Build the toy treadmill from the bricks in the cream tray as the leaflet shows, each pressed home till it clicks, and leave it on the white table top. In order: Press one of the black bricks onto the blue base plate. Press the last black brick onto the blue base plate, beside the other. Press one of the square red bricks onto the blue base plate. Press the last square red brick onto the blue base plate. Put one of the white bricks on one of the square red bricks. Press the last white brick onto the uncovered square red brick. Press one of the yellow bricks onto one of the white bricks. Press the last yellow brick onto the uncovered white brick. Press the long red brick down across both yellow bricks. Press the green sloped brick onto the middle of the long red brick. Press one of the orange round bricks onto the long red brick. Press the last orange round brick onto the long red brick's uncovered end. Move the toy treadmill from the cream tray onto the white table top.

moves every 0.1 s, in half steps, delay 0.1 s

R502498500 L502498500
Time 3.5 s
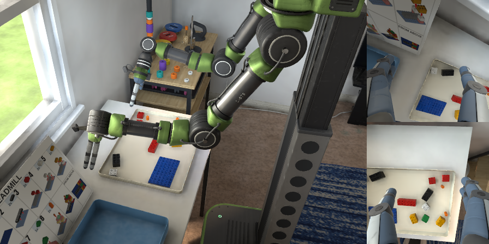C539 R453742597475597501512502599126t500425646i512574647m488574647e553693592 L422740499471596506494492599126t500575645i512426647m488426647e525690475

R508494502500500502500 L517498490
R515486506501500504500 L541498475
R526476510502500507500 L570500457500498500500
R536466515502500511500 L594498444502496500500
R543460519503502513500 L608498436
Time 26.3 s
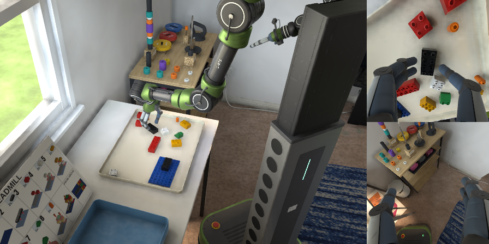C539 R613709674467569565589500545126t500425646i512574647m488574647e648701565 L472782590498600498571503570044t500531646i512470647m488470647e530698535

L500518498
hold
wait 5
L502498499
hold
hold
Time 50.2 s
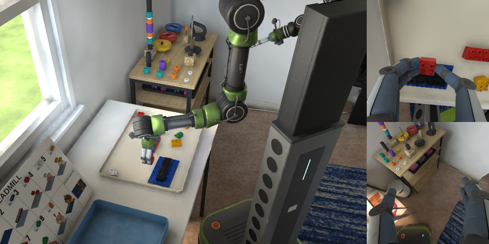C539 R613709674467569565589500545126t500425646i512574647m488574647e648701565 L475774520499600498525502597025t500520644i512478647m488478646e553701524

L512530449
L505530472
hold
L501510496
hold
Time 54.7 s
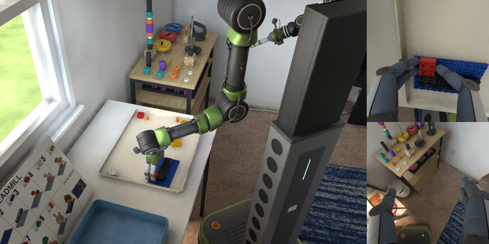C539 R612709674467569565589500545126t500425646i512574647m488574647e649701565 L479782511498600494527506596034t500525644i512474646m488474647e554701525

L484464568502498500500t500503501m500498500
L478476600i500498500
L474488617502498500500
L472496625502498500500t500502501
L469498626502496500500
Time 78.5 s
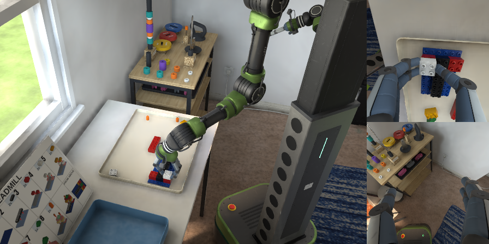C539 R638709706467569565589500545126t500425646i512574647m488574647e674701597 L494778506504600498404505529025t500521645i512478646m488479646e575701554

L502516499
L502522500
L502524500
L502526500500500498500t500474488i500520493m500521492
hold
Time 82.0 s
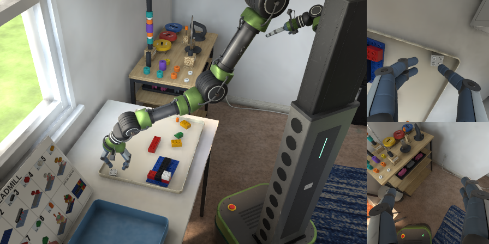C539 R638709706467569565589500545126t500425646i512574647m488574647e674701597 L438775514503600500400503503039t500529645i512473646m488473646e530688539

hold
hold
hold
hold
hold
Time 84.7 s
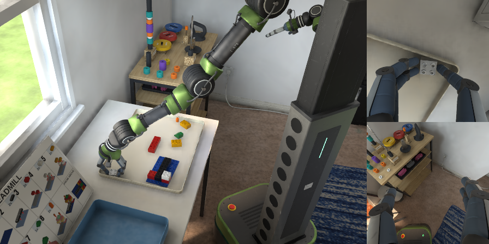C539 R638709706467569565589500545126t500425646i512574647m488574647e674701597 L436785514503600500400503502033t500525645i512475646m488476646e521682537

Lt500496500i500504500m500504500
Lt500501500i500504500m500499500
Lt500496499i500503499m500503499
Lt500485495i500510497m500511497
Lt500475489i500517494m500519493
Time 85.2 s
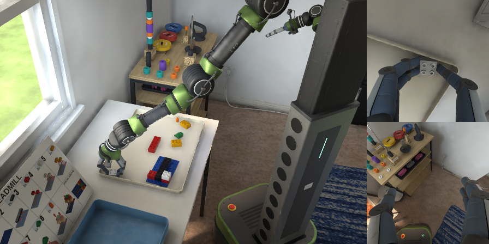C539 R638709706467569565589500545126t500425646i512574647m488574647e674701597 L436785514503600500400503502028t500523645i512478646m488478646e521682537

Lt500473488i500520493m500521493
Li500521492m500522492
Lt500476489
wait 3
L502488500
L502470500
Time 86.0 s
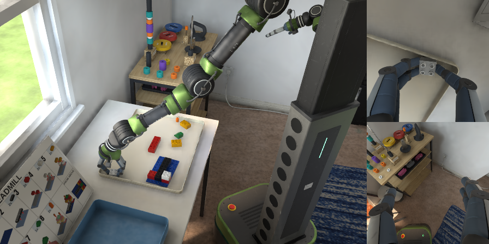C539 R638709706467569565589500545126t500425646i512574647m488574647e674701597 L436785514503600500400503502025t500521644i512478646m488478646e522682537

L523456499500504500500
L559450496500508500500
L598456493500514500500
L626462491500522500500
L636472492500526500500
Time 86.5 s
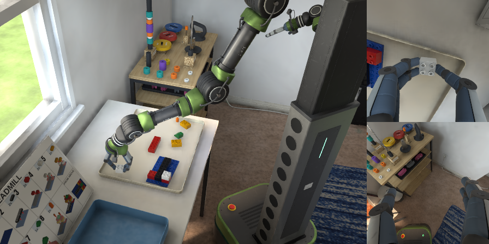C539 R638709706468569565589500545126t500425646i512574647m488574647e674701597 L449776513503600499400503509025t500521644i512478646m488478646e542694542

L640478491500528498500
L630486490500524498500
L615492491502520499500
L588504494502514499500
L554516497
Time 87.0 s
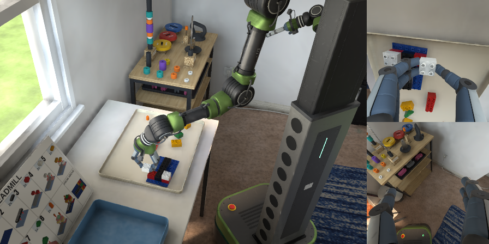C539 R638709706467569565589500545126t500425646i512574647m488574647e674701597 L475773511503600500403503526025t500521644i512478646m488478646e565700549

L527520498500504500500
L511514498
hold
hold
hold
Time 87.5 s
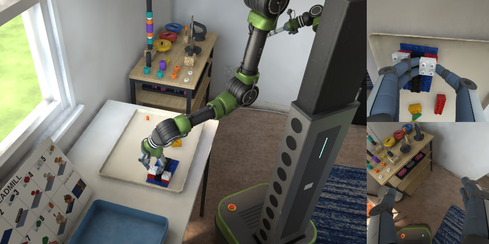C539 R638709706467569565589500545126t500425646i512574647m488574647e674701597 L479776511503600499404503528025t500521644i512478646m488478646e567701549

hold
L498502501499504496500
L493506504498506493500
L491508504495508495500
L493508502497506497500
L498508501t500477490
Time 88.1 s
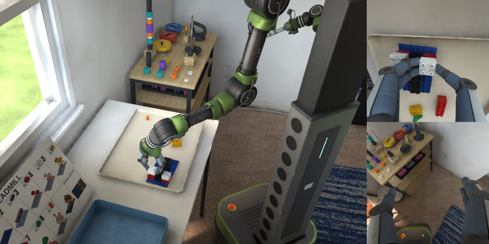C539 R638709706467569565589500545126t500425646i512574647m488574647e674701597 L477777512506600497405506531025t500521644i512478646m488478646e564700549

L500508500
L502510500
L502512499
L502516499
L502522499
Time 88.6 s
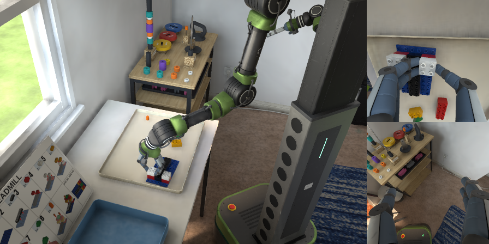C539 R639709706467569565589500545126t500425646i512574647m488574647e674701597 L477779512506600497405506532025t500520644i512478646m488478646e564700548

L502524499
L502524499
Lt500475489i500520493m500521493
hold
L502514500
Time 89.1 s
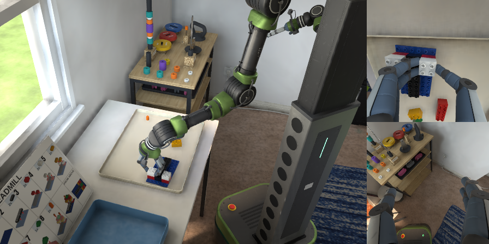C539 R639710706467569565589500545126t500425646i512574647m488574647e674701597 L477779512506600497405506532025t500520644i512478646m488478646e563700548

L502508499
L502506499
hold
hold
hold
L502506499t500487496i500511497m500511497
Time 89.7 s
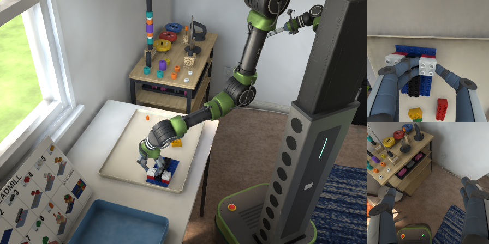C539 R639709706467569565589500545126t500425646i512574647m488574647e674701597 L477779512506600497405506532027t500521644i512477646m488477646e563700548

Lt500499500i500501500m500501500
Lt500501500i500499500m500499500
Lt500503500i500498500m500497500
Lt500503500i500497500m500497500
hold
Lm500497501
Li500497501m500497501
L504496499m500496501
L504482499i500496501
L509470513500506500500
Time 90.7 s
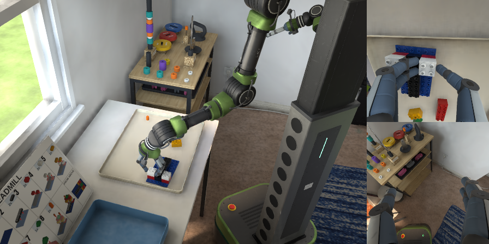C539 R638709706467569565589500545126t500425646i512574647m488574647e674701597 L477779512506600497405507532035t500525644i512473646m488473646e564700548

L518464537502516500500t500502500i500499500m500499500
L530472565502532500500t500503501
L539484586504548501500t500503501
L543498595504558501500
L545504595504564501500
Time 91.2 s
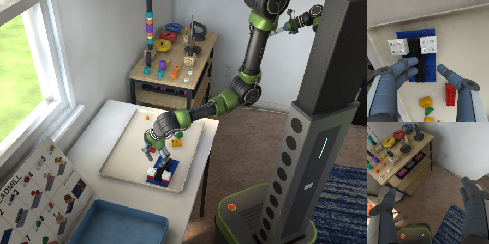C539 R638709706467569565589500545126t500425646i512574647m488574647e674701597 L483774526505600497417506555038t500528645i512472646m488472646e572701553

L542508590504566501500t500501500
L541508586504566501500
L541508586504566501500
L542506588504566501500
L542506590504564501500
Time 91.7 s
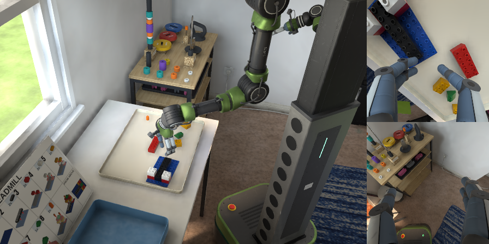C539 R638709706467569565589500545126t500425646i512574647m488574647e674701597 L492775545502600496453504588039t500528645i512472646m488472646e580701556

L543508593504560501500
L539508586502548500500
L532506572502536500500
L524504547502522500500
L513502524
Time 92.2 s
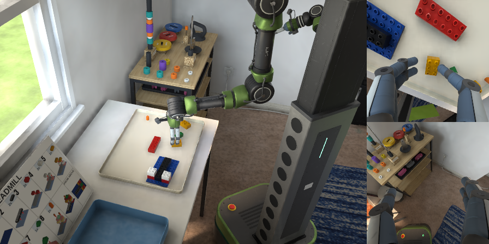C539 R638709706467569565589500545126t500425646i512574647m488574647e674701597 L500777563501600497486503599039t500528645i512472646m488472646e585701555

hold
hold
hold
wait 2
L502512500t500502500i500498500m500498500
L502526500
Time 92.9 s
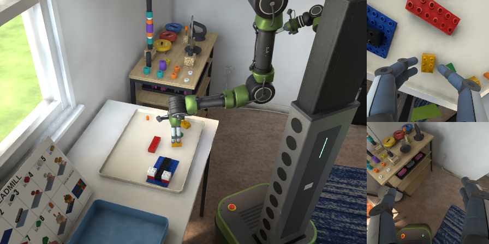C539 R638709706467569565589500545126t500425646i512574647m488574647e674701597 L500778564501600497488503599040t500529645i512472646m488472646e586701555

L502532500
L500530498
L500524498500500502500
L500520498
hold
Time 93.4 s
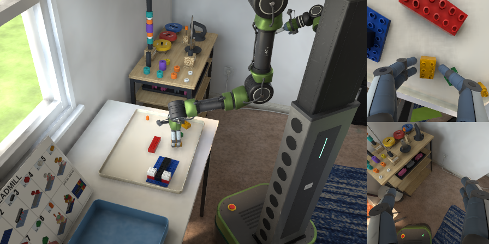C539 R638709706467569565589500545126t500425646i512574647m488574647e674701597 L500784564500600497488503599043t500530645i512470646m488470646e584701555

hold
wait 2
Lt500496500i500505500m500504500
L500500498
Lt500496500m500504500
Lt500496500i500505500m500504500
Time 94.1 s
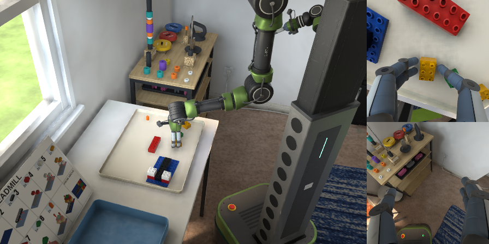C539 R638709706467569565589500545126t500425646i512574647m488574647e674701597 L500785564500600497488503599036t500527645i512474646m488474646e584701555

L502500500t500496500i500505500m500504500
Lt500496500i500505500m500504500
Lt500496500i500505500m500504500
L500500498t500501500i500499500m500501500
Lt500491497i500508498m500507498
Lt500480492i500515494m500514495
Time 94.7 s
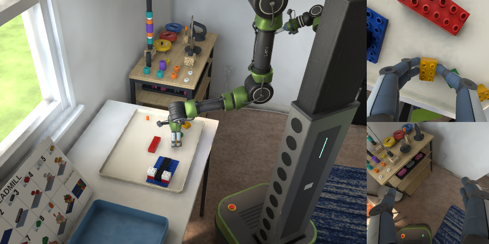C539 R638709706467569565589500545126t500425646i512574647m488574647e674701597 L500785564500600497488503599029t500524645i512478647m488478646e584701555

Lt500473488i500522492m500520493
Li500521492m500520493
Li500522492
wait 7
R502494499 L502494499
R502480499e500482500 L502480499e500482500
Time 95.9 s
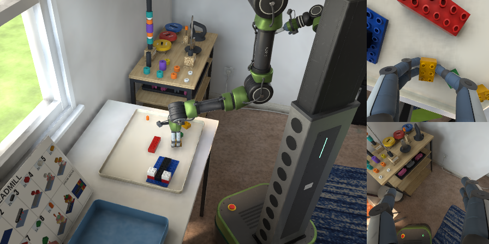C539 R638709706467569565589500545126t500425646i512574647m488574647e674701597 L500785564500600497488503599025t500521644i512479646m488478646e584701555

R502464499e500464500 L502464499e500464500
R500454498e500450498 L500454498e498452500
R501458496e500454498 L500458498e498456500
R501472496e500470498 L500472498e498470500
hold
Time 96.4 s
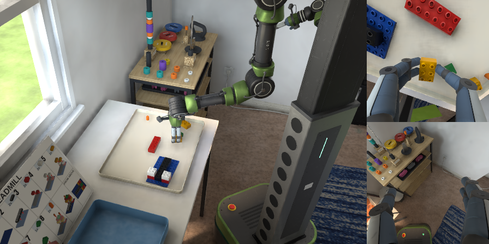C539 R638701706467569565589500545126t500425646i512574647m488574647e674693597 L500777564500600497488503599025t500521644i512479646m488478646e584693555

hold
hold
L498494483500494500500
L496492464500488500500
L493486437500474500500
L490484415500460500500
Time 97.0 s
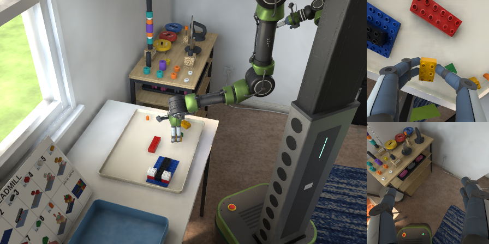C539 R638701706467569565589500545126t500425646i512574647m488574647e674692597 L500776561500600497483503599025t500521644i512479646m488478646e584692556

L487482400500446500500
L487480394500438500500
L486480396500434500500
L488480398500432500500
L489480401500432500500
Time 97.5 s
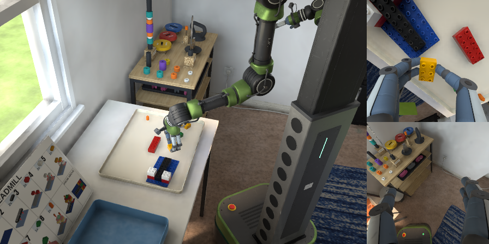C539 R638701706467569565589500545126t500425646i512574647m488574647e674692597 L497772539501600499444502583025t500521644i512479646m488478646e582692558

L488480398498432500500
L487482394498432500500
L486484390498436500500
L487490400498448500500t500476490i500522491m500521492
L489498417499460498500
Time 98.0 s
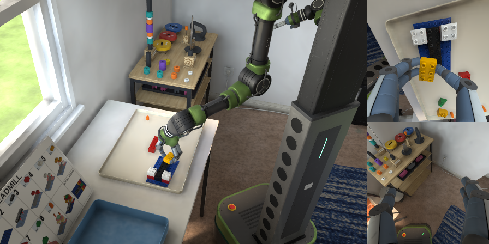C539 R638701706467569565589500545126t500425646i512574647m488574647e674692597 L494768516502600500411502545025t500521644i512479646m488478646e577693556

L493508445498476500500
L497516468498488500500
L501514488
hold
hold
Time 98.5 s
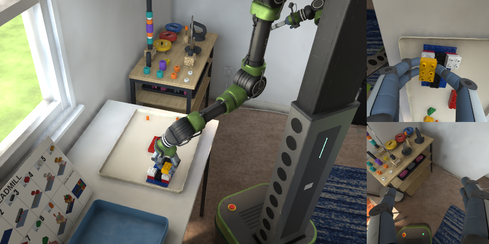C539 R638701705467569565589500545126t500425646i512574647m488574647e674692597 L492770507503600499405503531025t500521644i512479646m488478646e573693553

L502500500
hold
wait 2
L500502498499496498500
L500506498499494498500
L500508498499494498500
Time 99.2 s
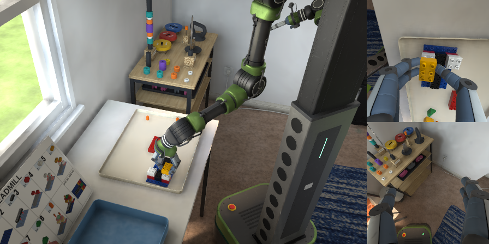C539 R638701705467569565589500545126t500425646i512574647m488574647e674692597 L492771507504600499405504530025t500521644i512479646m488478646e573693553

L500510498499498498500
L500508498
L500508498
L502510499
L502512500
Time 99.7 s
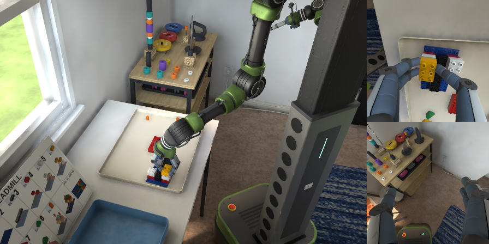C539 R638701705467569565589500545126t500425646i512574647m488574647e674692597 L492773507505600498404506529025t500521644i512479646m488478646e573693553

L502516500
L502522500
L502524500
L502524500
Lt500476489i500521492m500520493
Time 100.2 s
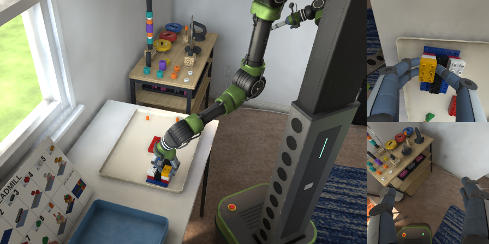C539 R639701706467569565589500545126t500425646i512574647m488574647e674692597 L492774507505600498404505529025t500521644i512479646m488478646e572692552

hold
L504512499
L504504499
R497496497
L504504501
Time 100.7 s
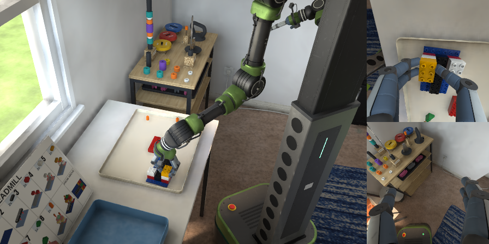C539 R639701706467569565589500545126t500425646i512574647m488574647e674692597 L492774507505600498404506529025t500521643i512479646m488478646e572693552

hold
hold
Lt500482493i500516495m500515495
Lt500494498i500506499m500505499
Lt500501500i500499500m500499500
Lt500502500i500498500m500498500
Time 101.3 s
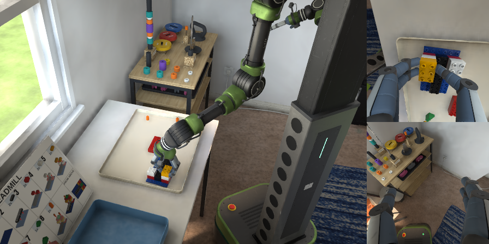C539 R638701706467569565589500545126t500425646i512574647m488574647e674692597 L492774507505600498404506529027t500522643i512478646m488477646e572693552

Lt500503500i500497500m500497500
L502502499t500503500i500496500m500496500
Lt500503500
Li500496500
Lt500503501m500498500
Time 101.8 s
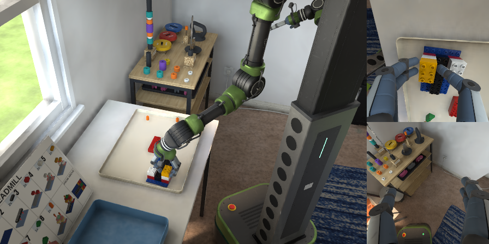C539 R638701706467569565589500545126t500425646i512574647m488574647e674692597 L492775507505600498404506529036t500526644i512473646m488473646e572693552

Lt500503501
L500496500t500503502i500498501m500498501
L500482500t500503501i500499500
L503468505500502500500
L509462531502514500500
L517466564502528500500
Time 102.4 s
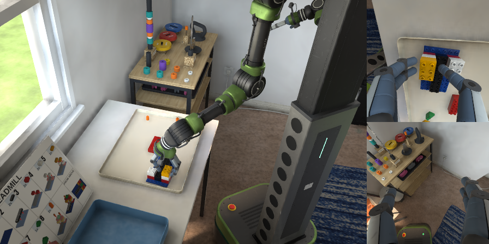C539 R638701706467569565589500545126t500425646i512574647m488574647e674692597 L493772507505600498405506530043t500530645i512471646m488470647e574693554

L524478594502544500500
L529488610502556500500
L530498614504564501500
L527500609504568501500
L527502601504570501500
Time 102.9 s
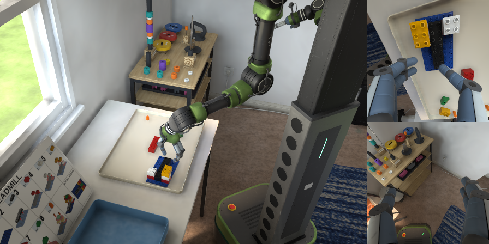C539 R638701706467569565589500545126t500425646i512574647m488574647e674692597 L498768529504600497422505563043t500531645i512471646m488470647e584692559

L524502596504570501500
L525502592504570501500
L523502592504570501500
L523502590504570499500
L523502590504570499500
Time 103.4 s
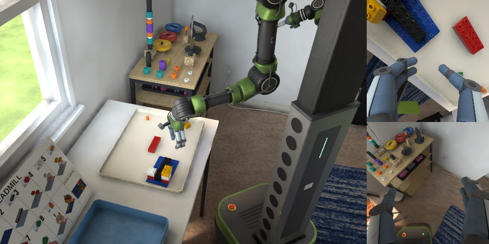C539 R638701706467569565589500545126t500425646i512574647m488574647e674692597 L503768550502600497465503594043t500531645i512471646m488470647e589692558

L523502590504570499500
L523502590502570500500
L523502592502570500500
L524502596502570500500
L525504603502568500500
